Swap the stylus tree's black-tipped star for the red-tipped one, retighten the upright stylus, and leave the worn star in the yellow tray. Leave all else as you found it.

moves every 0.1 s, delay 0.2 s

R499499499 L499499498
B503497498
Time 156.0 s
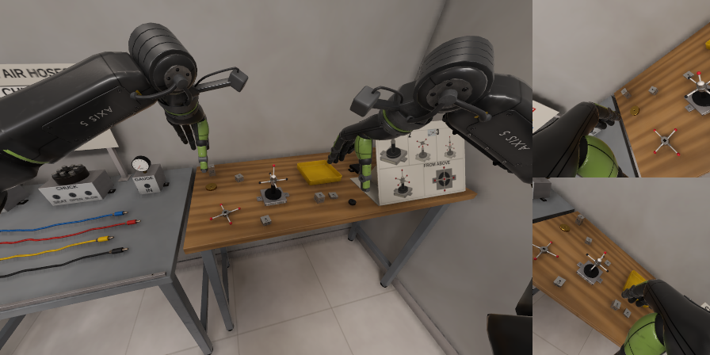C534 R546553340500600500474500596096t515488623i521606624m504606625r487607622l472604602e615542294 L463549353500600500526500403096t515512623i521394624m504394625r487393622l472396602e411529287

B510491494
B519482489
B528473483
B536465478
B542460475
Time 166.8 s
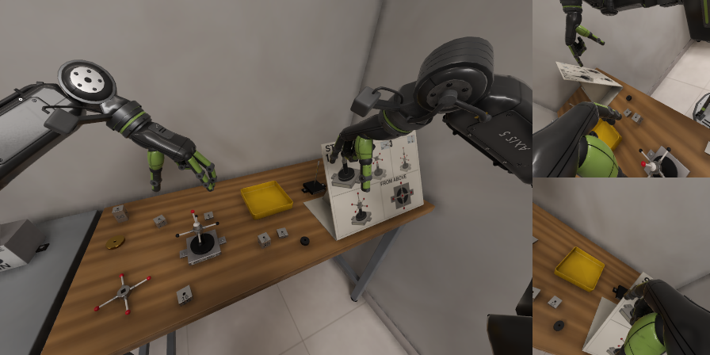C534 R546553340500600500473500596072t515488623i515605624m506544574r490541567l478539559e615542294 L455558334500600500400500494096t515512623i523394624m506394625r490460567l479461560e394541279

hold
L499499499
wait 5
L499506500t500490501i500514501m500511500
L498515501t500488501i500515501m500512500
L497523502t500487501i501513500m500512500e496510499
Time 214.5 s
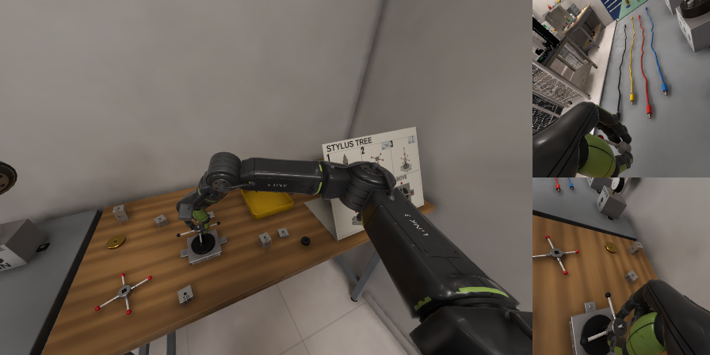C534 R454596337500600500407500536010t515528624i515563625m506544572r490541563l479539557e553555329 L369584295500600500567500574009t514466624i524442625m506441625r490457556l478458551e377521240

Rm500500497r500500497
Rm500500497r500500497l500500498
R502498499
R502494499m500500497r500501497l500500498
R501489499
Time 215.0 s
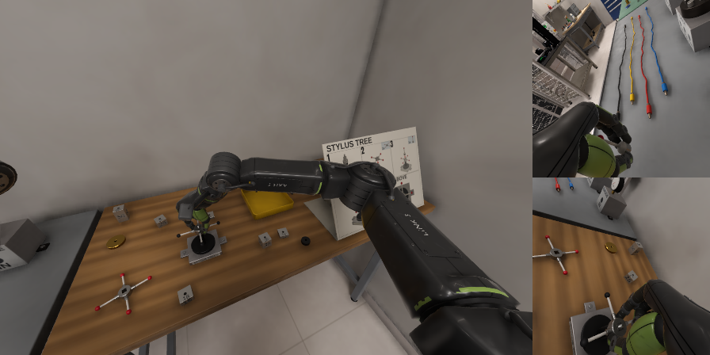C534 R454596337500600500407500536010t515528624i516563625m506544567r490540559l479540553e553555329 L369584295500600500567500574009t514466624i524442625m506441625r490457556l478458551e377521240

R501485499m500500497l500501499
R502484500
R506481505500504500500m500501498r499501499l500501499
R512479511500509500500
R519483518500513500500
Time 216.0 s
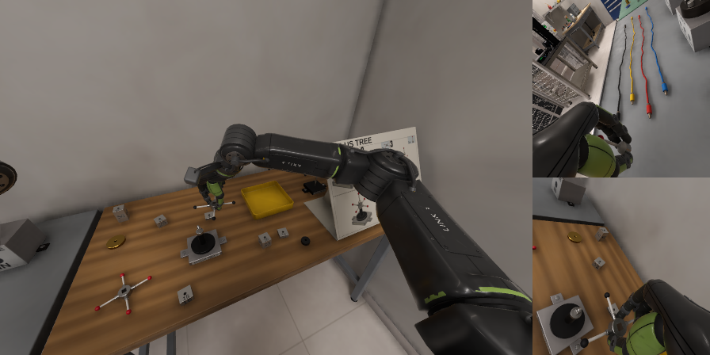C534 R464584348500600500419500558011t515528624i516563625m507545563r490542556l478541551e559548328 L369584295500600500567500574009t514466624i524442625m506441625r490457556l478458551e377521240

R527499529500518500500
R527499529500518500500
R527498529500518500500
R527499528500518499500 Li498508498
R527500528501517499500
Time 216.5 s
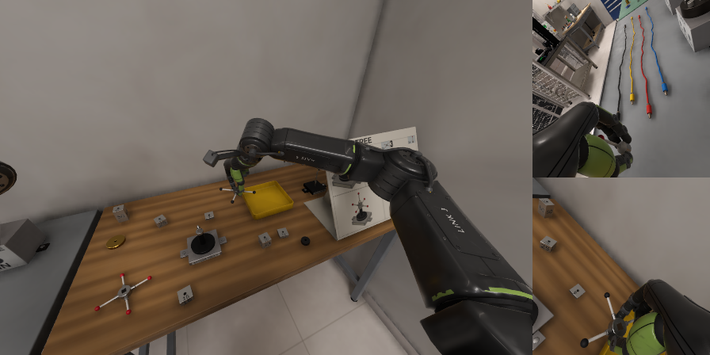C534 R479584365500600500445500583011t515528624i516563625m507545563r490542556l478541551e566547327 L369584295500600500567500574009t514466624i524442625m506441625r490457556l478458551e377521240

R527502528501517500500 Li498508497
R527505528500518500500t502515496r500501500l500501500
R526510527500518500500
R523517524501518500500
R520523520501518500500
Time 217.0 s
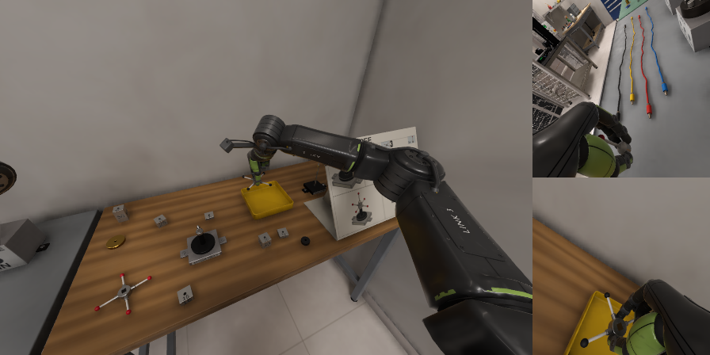C534 R493585381500600500475500597011t515528624i516563625m507545563r490542556l478542551e569547327 L369584295500600500567500574009t514466624i523442625m506441625r490457556l478458551e377521240

R515529514500517500500
R510530509500515500500
R505525504501512499500
R502517501501509499500
R501508500
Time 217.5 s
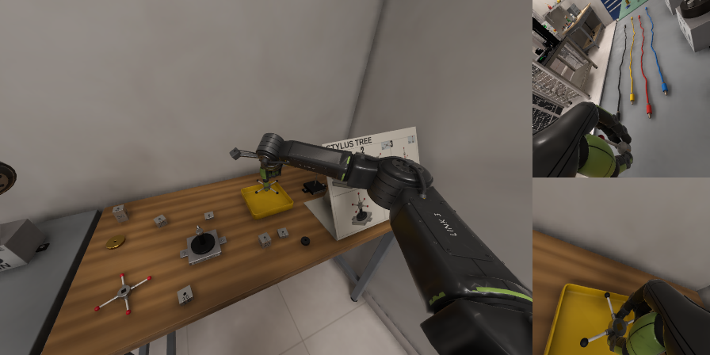C534 R501600390500600500506500600011t515528624i516563625m507545563r490543556l478542551e568553327 L369584294500600500567500574009t514466624i523442625m506441625r490457556l478458551e377521239

hold
R501499499
hold
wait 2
R499504496
R497510493
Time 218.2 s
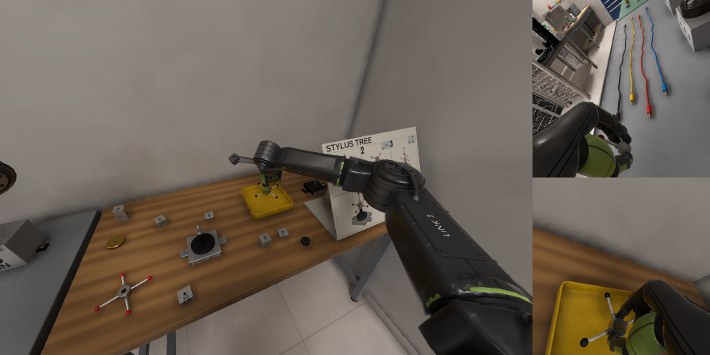C534 R501603390501600500512500599011t515528624i516563625m507545563r490543556l478542551e566555328 L369584294500600500567500574009t514466624i523442625m506441625r490457556l478458551e377521239

R497517494
R499519497
R501517499
R501512500t502512497i501489497
R501506499t500504499i500496499
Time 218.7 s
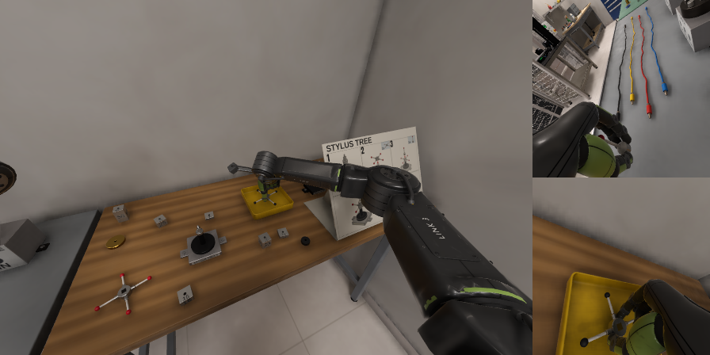C534 R500611389501600500512500599011t515528624i516563625m507545563r490543556l478542551e565558328 L369584294500600500567500574009t514466624i523442625m506441625r490457556l478458551e377521239

Rt500499500i500501500
Rt500497500i501503500
Rt500495500i501505500
Rt500494500i500508500m500499505r500499502l501498502
Rt500497500i499508500m500499506r500498506l500499503
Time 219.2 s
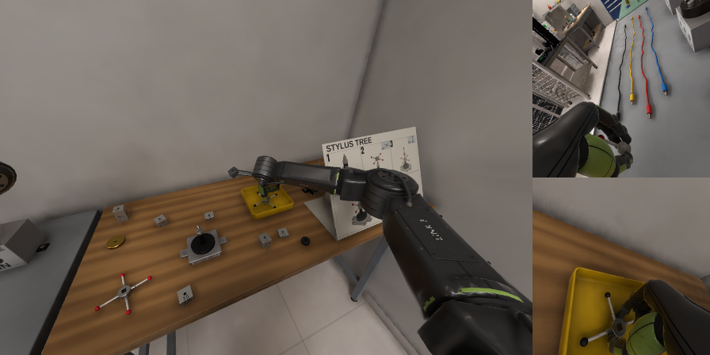C534 R500614389501600500512500599014t516526624i516565626m507545563r490543556l478542551e565559328 L369584294500600500567500574009t514466624i523442625m506441625r490457556l478458551e377521240

Ri498506500m500500506r500499504l501498505
Rm500500506r500499503l500499503
Rm500500505r500500502l501498503
Rm500499504l501499503
Rm500500502r500500502
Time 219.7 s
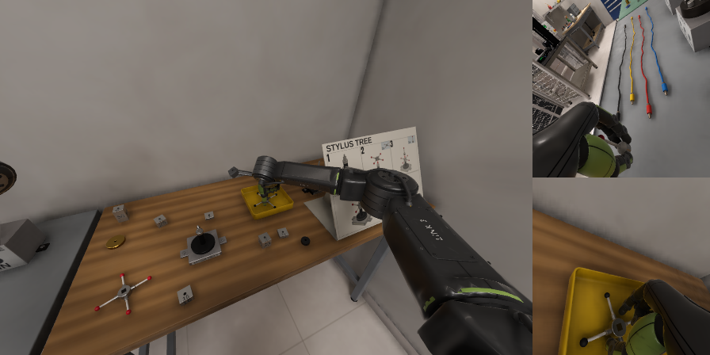C534 R500614389501600500512500599022t515522624i515574625m507544571r490541561l478540556e565560328 L369584294500600500567500574009t514466624i523442625m506441625r490457556l478458551e377521240

Ri500499499r500500502
R501498500t500497500i500502499r500500502l500500501
R501494500i500502500r500500502l500500501
R501488499i500501501
R501480499
R500472498500498501500r500499501
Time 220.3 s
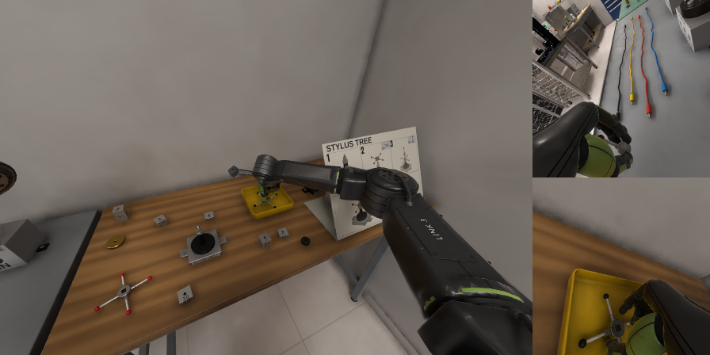C534 R500612389501600500512500599025t515520624i515576625m507544574r490541565l479539559e565559328 L369584294500600500567500574009t514466624i523442625m506441625r490457556l478458551e377521239

R497462495500492501500
R493454491500486500500
R485454484500483500500
R476460476500483500500
R469472468500483500500
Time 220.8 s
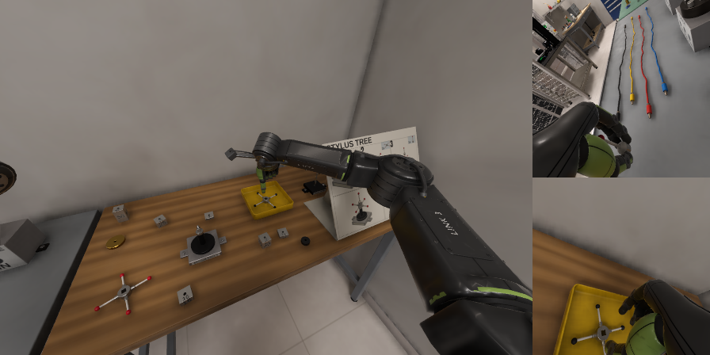C534 R497594386500600501497499600025t515519624i515575626m507544574r490540566l479539559e567551327 L369584294500600500567500574009t514466624i523442625m506441625r490457556l478458551e377521239

R465483464499482500500
R463492463499482500500
R462497462500483500500
R462499462500483501500
R462499462500483501500
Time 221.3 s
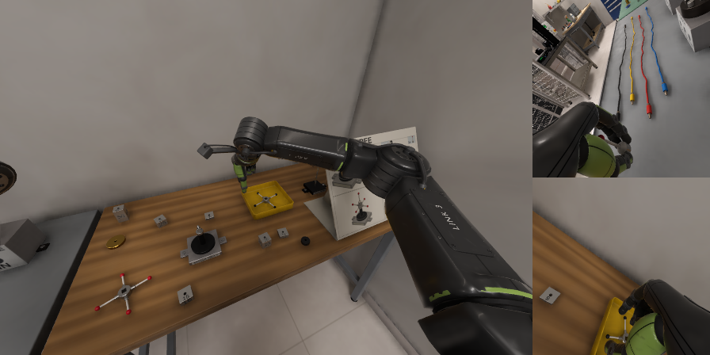C534 R479583368501600500465500594025t515519624i515575626m507544574r490540566l479539559e563545328 L369584295500600500567500574009t514466624i523442625m506441625r490457556l478458551e377521240

R463499461500483500500
R463499461499482500500
R462499462499482500500
R462499462500483501500
R463499461500483501500
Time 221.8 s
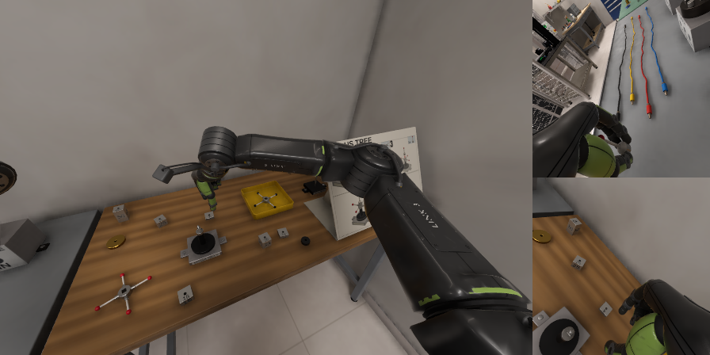C534 R457583348501600500437500577025t515519624i515575626m507544574r490540566l479539559e551545328 L369584295500600500567500574009t514466624i523442625m506441625r490457556l478458551e377521240

R463499461500483500500
R463499462500483500500
R463499462500482501500
R463502462499482501500
R463506462500483501500e466492487
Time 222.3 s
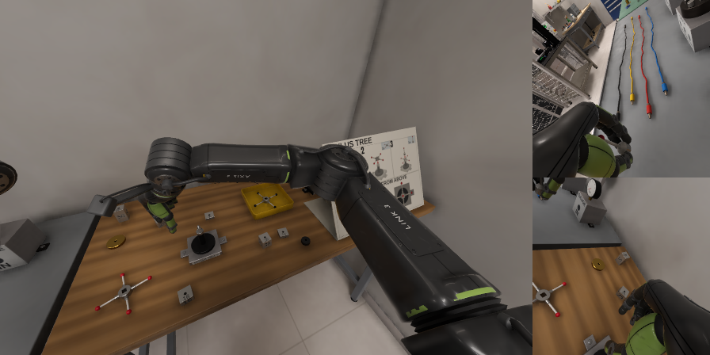C534 R436583327501600501415500553025t515519624i515575626m507544574r490540566l479539559e534545326 L369584295500600500567500574009t514466624i523442625m506441625r490457556l478458551e377521240

R465515464500483501500e470488486 Lm500505498
R470523469500483501500e473501488
R479530478500485501500
R488534487500487501500
R496528494500490501500
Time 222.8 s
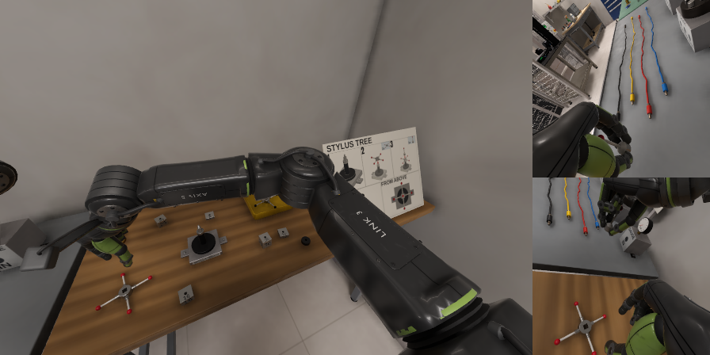C534 R418592309500600500403500523025t515519624i515575626m507544574r490540566l479539559e518543321 L369584295500600500567500574009t514466624i523442625m506441625r490457556l478458551e378521240

R500519497500494500500e498520500
R501508499500497500500
R501502499
hold
hold
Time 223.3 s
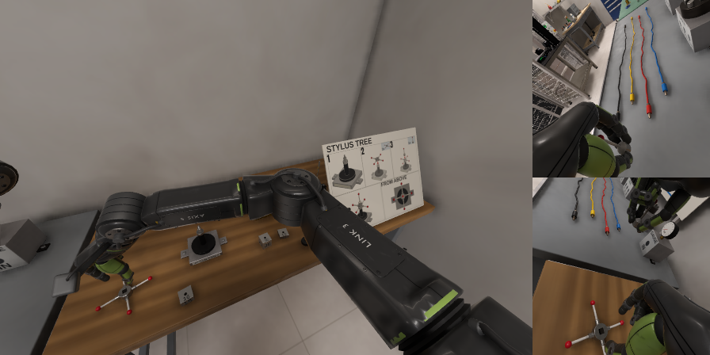C534 R415603306500600500400500510025t515519624i515575626m507544574r490540566l479539559e514554320 L369585295500600500567500574009t514466624i523442625m506441625r490457556l478458551e378521240

R502507498t500501500i501497500
R503516496i500498500
R503520495
R502520496500499500500
R501517498
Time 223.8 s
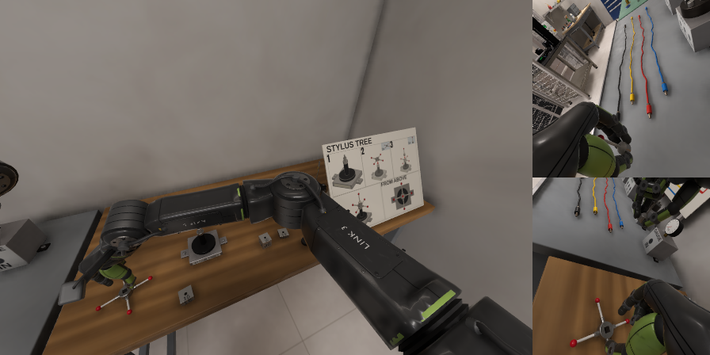C534 R415607306500600500400500510024t515519624i515573626m507544574r490540566l479539559e514556320 L369585295500600500567500574009t514466624i523442625m506441625r490457556l478458551e378521240

R501512499
R502506499
hold
hold
Rt499504500i500493500
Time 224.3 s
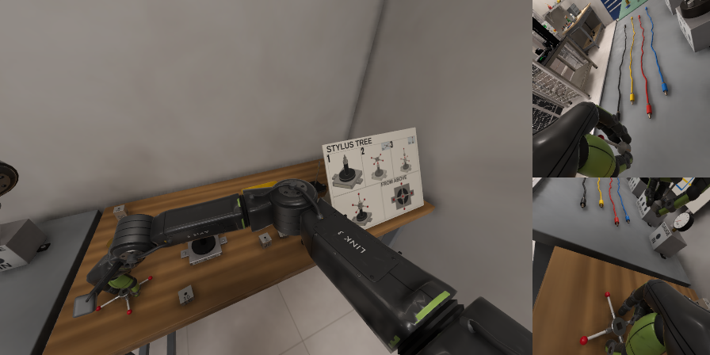C534 R416615305500600500400500509024t515520624i515573626m507544574r490540566l479539559e514560320 L369585295500600500567500574009t514466624i523442625m506441625r490457556l478458551e378521240

hold
Rt500504500
Rt500504500i500492499
Rt500504500i500492499
Rt500504500i501493500
Rt501500500i500499500
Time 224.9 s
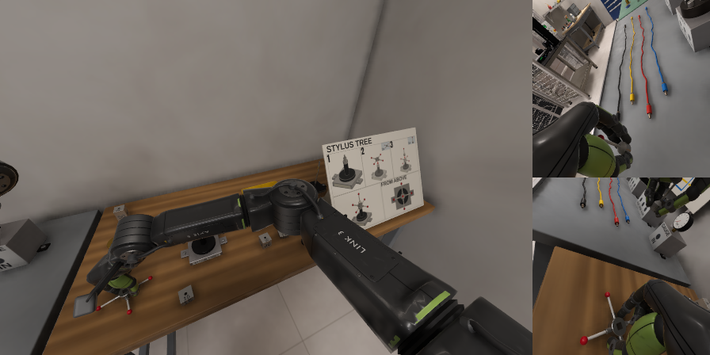C534 R416615305500600500400500509016t515524624i515567626m507544574r490540566l479539559e514560320 L369585295500600500567500574009t514466624i523442625m506441625r490457556l478458551e378521240

Rt501506499i501494498m500500499r500500499
Rt501512497i502488496m500500497r500500497l500501498
Rt501516496i503484495l501500497
Rt500510497i501490497m500500497r500500497l501501497
Rt500506498i501494498m500500497r500500497l501501497
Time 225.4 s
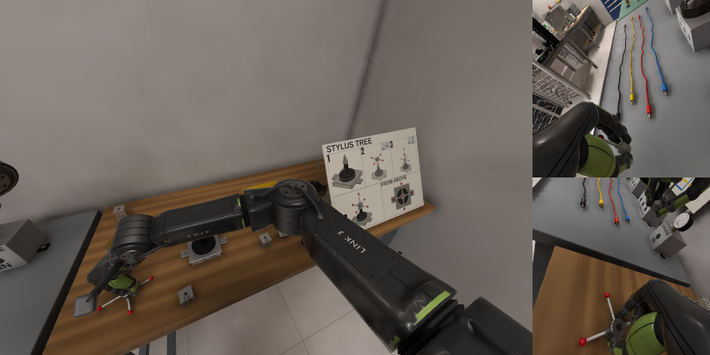C534 R416615305500600500400500509012t515526624i515563625m507544573r490540565l479539559e514560320 L369585295500600500567500574009t514466624i523442625m506441625r490457556l478458551e378521240

Rt500506499m500500497r500500497
Rm500500497r500500497l500500498
Rm500500497r500501497l500500498
R501498499
R501491499m500500497l500501499
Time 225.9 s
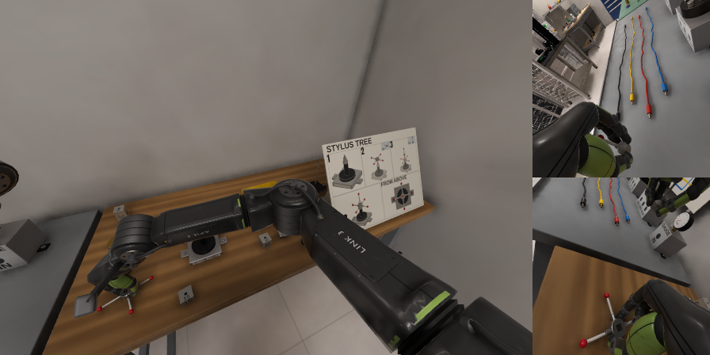C534 R416615305500600500400500509012t515526624i516563625m507544568r490540560l479540554e514560320 L369585295500600500567500574009t514466624i523442625m506441625r490457556l478458551e378521240

R501481500
R503467501500503501500r499501499l500501499
R506457503500505500500
R512450508500506500500
R519451514500507500500
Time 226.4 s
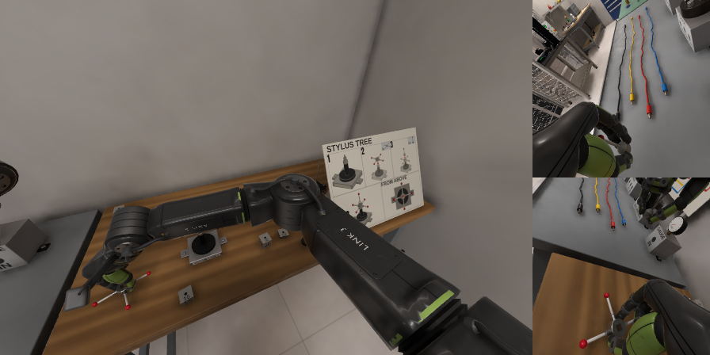C534 R416608305500600500401500511012t515526624i516563625m507544565r490541558l479541553e515556320 L369585295500600500567500574009t514466624i523442625m506441625r490457556l478458551e378521240

R528459523500508500500t501507498r500501499
R536470529500507500500t502509498i501492498m500501499
R541482534500507500500t501507498i500494498
R543492536500507500500t501509498i501492498r500501499l500500499
R543498535500507500500t501507498i501493498
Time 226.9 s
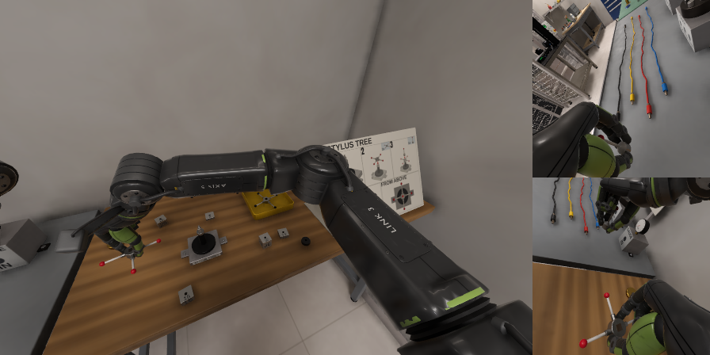C534 R428586315500600500403500523012t515527624i516563625m507544564r490542557l478541552e527543324 L369585295500600500567500574009t514466624i523442625m506441625r490457556l478458551e378521240

R542502534500507499500t501506499i501494499
R536506529500506499500
R529508522500504500500t500506499m500500501r500500501l501500501
R517510513500502500500
R507511505
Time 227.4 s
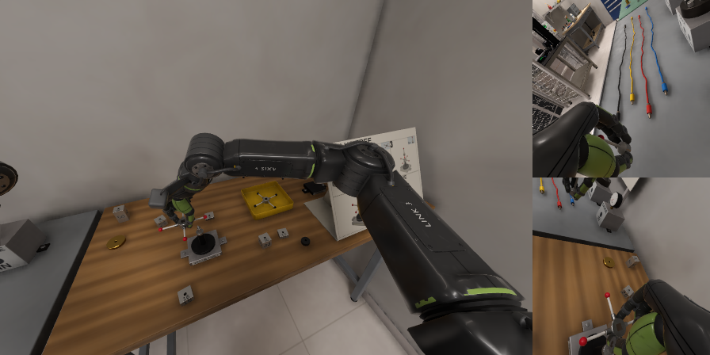C534 R447585332500600501406500535012t516527624i515563625m507545563r490543556l478541551e548544328 L369585295500600500567500574009t514466624i523442625m506441625r490457556l478458551e377521240

R502507500
R501502499
hold
hold
R502499499
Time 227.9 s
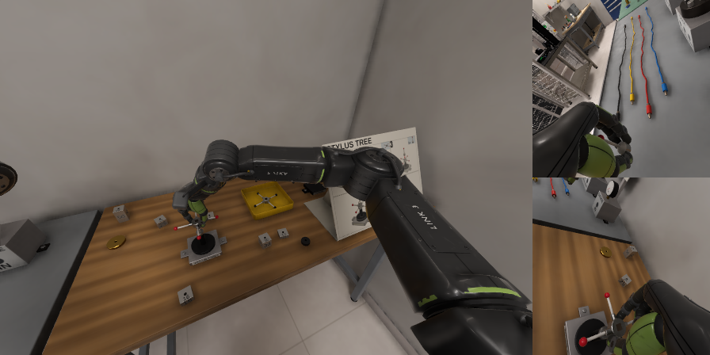C534 R453590337500600500407500537012t516527624i515563626m507545564r490543557l479541552e553547329 L369585295500600500567500574009t514466624i523442625m506441625r490457556l478458551e377521240

R502500499
R501502499
R501504499
R501505499500499500500
R501505499
R501503500500500500500
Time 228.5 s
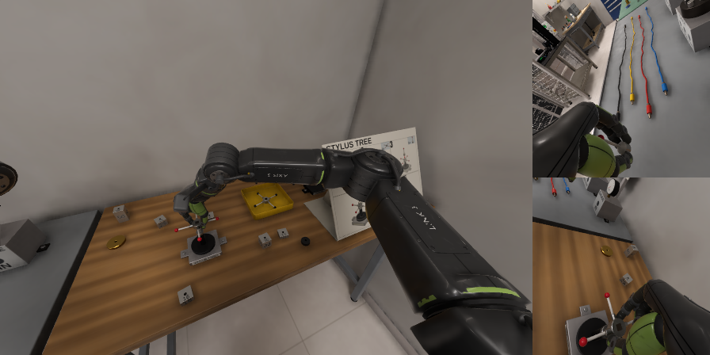C534 R453591337500600500407500537012t516527624i515563626m507545564r490543557l479541552e553548329 L369585295500600500567500574009t514466624i523442625m506441625r490457556l478458551e377521240

R501502499
R501502499
R502502499
hold
hold
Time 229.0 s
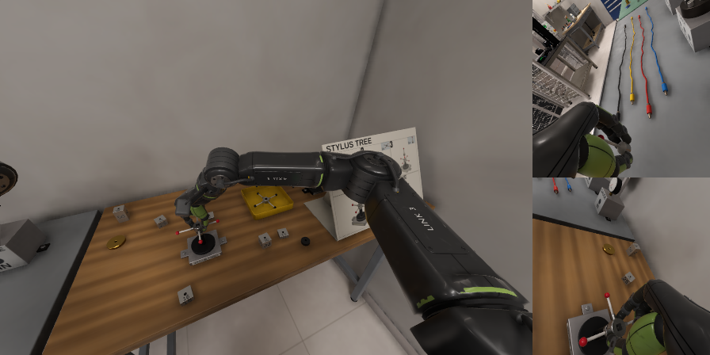C534 R453594337500600500407500537012t516527624i515563626m507545564r490543557l479541552e553549329 L369585295500600500567500574009t514466624i523442625m506441625r490457556l478458551e377521240

hold
R501501499
R501503499
R501504499
R501503500 Lt502486495
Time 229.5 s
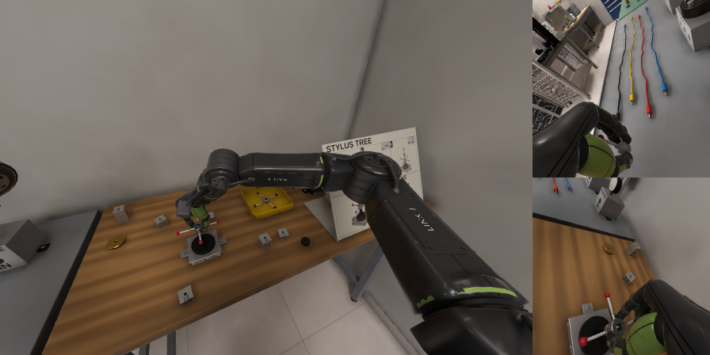C534 R453595337500600500407500537012t516527624i515563626m507545564r490543557l479541552e553550329 L369585295500600500567500574009t514466624i523442625m506441625r490457556l478458551e377521240

R501502499
R501502499
hold
hold
Rt500504499i500495499
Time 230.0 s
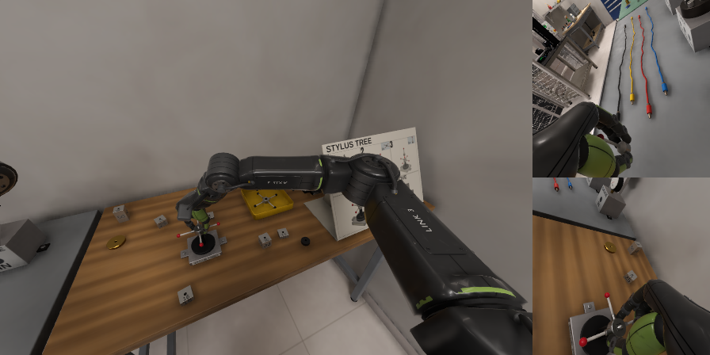C534 R453597337500600500407500537012t516527624i515563625m507545564r490543557l479541552e553551329 L369585295500600500567500574009t514466624i523442625m506440625r490457556l478458551e377521240

Rt500501500i500498500 Lt502485495i498509497m500506498
Rt500499500i500501500
Rt500497500i500503500
Rt500495500i500505500
Rt500495500i500508500m500500502r500500502l500499503
Rt500499500i500506500m499499506r500497504 Lt502486496i499509497
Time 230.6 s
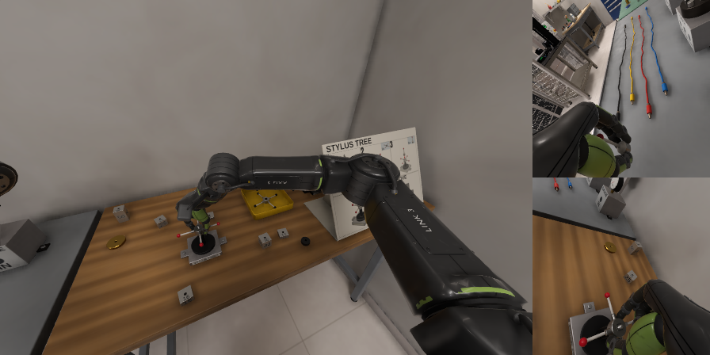C534 R453597337500600500407500537016t515524624i515565626m507545564r490543557l479541552e553551329 L369585295500600500567500574009t514465624i523442625m506440626r490457556l478458551e377521240

Ri500503500m499498508r500499504
R502497499l500500502
R502490499m500500502r500500502 Lt502487496i498508497
R502479500m500500502r500500502l500500502 Lt502488496
R503465499500502500500r500500502 Lt502489496m500505498
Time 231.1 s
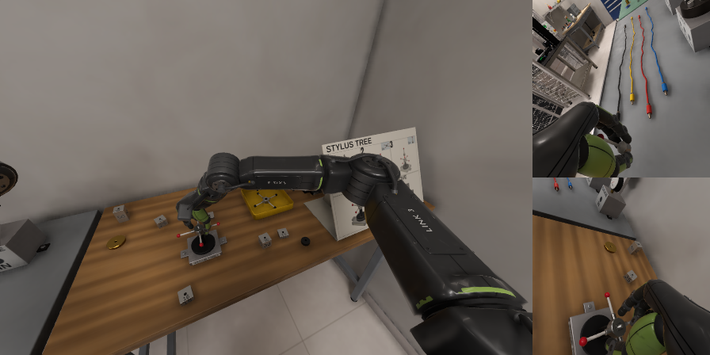C534 R453596337500600500407500537020t515522624i515572626m506543572r490541562l478540556e553551329 L369585295500600500567500574009t514465624i524442625m506440626r490457556l478458551e377521240

R506453499500505500500m500500502r500500502l500500502 L502499499i499507497
R515449498500507500500r500500502 L508498502
R526451498500507500500 L516498507t502488496
R539460499500507500500r500499501 L528498513t502486495i498508497m500506497
R549471499500508500500r500499501l501499501 L538498518t502485495i498509497m500507497e516490526
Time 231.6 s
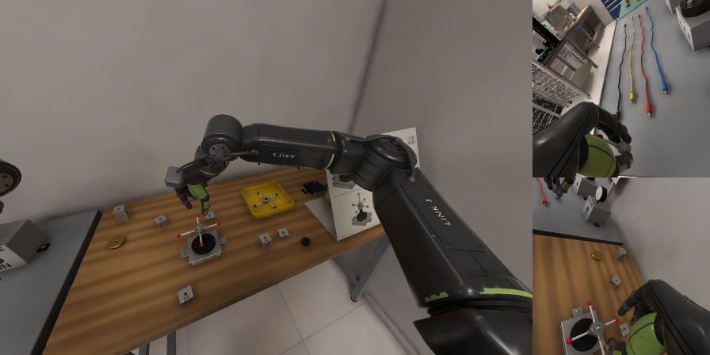C534 R458575337500600500410500544020t515522624i515572626m506543574r490541565l478540558e555541328 L371585295500600500567500574009t514466624i524442625m506440626r490457556l478458551e378521241

R555484499499508500500 L544498522e520489531
R557493498499508500500 L546498523t502483494i498510496e521492533
R557497498500507500500 L546499523t502485495i498510497e523494533
R557499497500507500500 L545499522t502483494i498511496m500508497e525495532
R557499497500508499500 L546498522t502485495i498509497m500507497e527497532
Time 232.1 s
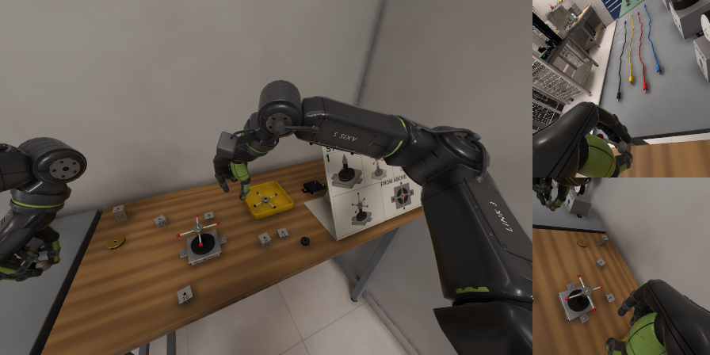C534 R484564336499600500418499557020t515522624i515572626m506543574r490540566l479539559e576535322 L392584306499600500567501574009t514465624i524442625m506441625r490457556l478458551e386516255

R558499497499508499500 L546498523e529498532
R557500498499507500500 L546499523e531500531
R556500498500507500500 L546499523t502483494i498510496e534501530
R551499498500507499500 L545499522t502485495i498509496e541497527
R544498498500506499500 L545499522t502484494i498510496e543498525
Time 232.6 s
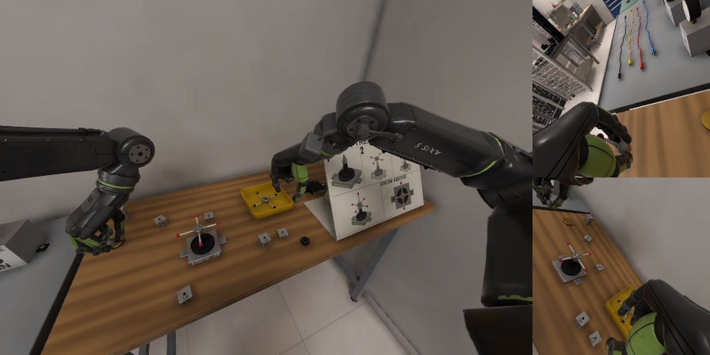C534 R515564335499600500426499568020t515522624i515572626m506543574r490540566l479539559e602540308 L417584319499600500567501574009t514466624i524442625m506441625r490457556l478458551e401514272

R532499498499505499500 L544499522t503482493i498511496m500508496e540505524
R520499498 L544500522t503480493i497512496m500509496e539511524
R509499499500501499500 L542502522t503479492i497512495e539514522
L539504520t503481493i497511495e535519520
L531508515t503480492i498512495e525521516
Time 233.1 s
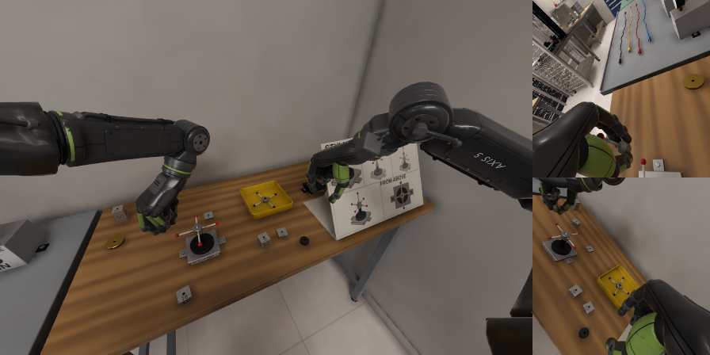C534 R533564335500600500433500574020t515522624i515572626m506543574r490540566l479539559e615545295 L441584331499600500567501574009t515465624i523442625m507441625r490457556l478458551e423516286

L521510510
L510511504t502483494i499510497m499507497
L502510500t502486495i499509497m499506497
L498505499t502486496i498509497
L498501499t502487496
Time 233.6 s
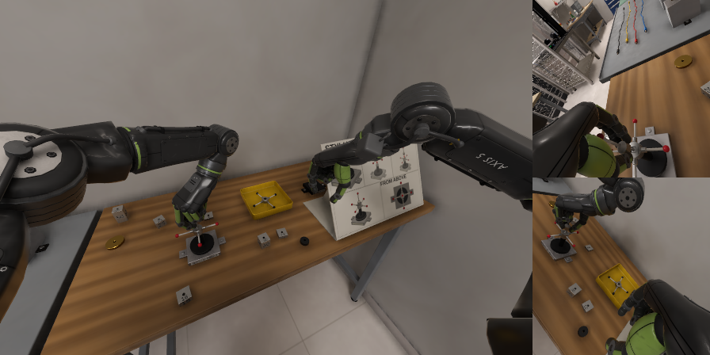C534 R533564335500600500433500574020t515522624i515572626m506543574r490540566l479539559e616545294 L454590338500600500567501574009t515465624i524442625m506440625r490457556l478458551e435525293

hold
hold
hold
hold
R498499498 L498499498
R497499498
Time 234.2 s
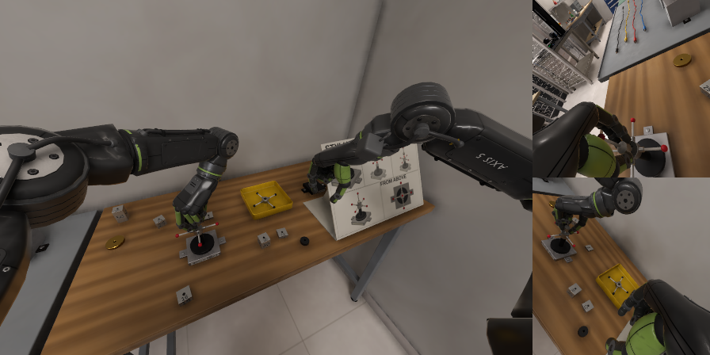C534 R533564335500600500433500574020t515522624i515572626m506543574r490540566l479539559e616545294 L454591338500600500567500574009t515466624i523442625m506441625r490457556l478458551e435526293

L498499498
hold
hold
hold
hold
